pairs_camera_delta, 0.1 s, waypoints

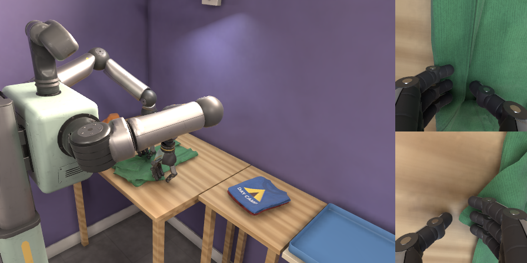R -151 203 1341, -16 86 48, -87 -35 34, 24, tips 0 -22 145, 23 19 147, 0 20 146, -23 19 147. L -255 113 1506, -14 86 49, 71 44 -55, 23, tips 0 21 145, 23 -19 147, 0 -19 147, -23 -19 147. Base. Camera 788, 6 -90 -43

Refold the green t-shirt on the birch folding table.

R: position x=-3 y=+3 z=+4 rotation rx=+0.2 ry=-0.4 rz=+0.1 grip=-14 thumb thumb_x=+0 thumb_y=+10 thumb_z=-3 index index_x=+0 index_y=-5 index_z=-2 middle middle_x=+0 middle_y=-5 middle_z=-1 ring ring_x=+0 ring_y=-5 ring_z=-2 | L: position x=-1 y=+1 z=+3 rotation rx=+0.0 ry=-0.5 rz=-0.5 grip=-21 thumb thumb_x=+0 thumb_y=-14 thumb_z=-5 index index_x=+0 index_y=+7 index_z=-2 middle middle_x=+0 middle_y=+7 middle_z=-2 ring ring_x=+0 ring_y=+7 ring_z=-2 | base forward=+0 left=-1 turn_left=+0.0
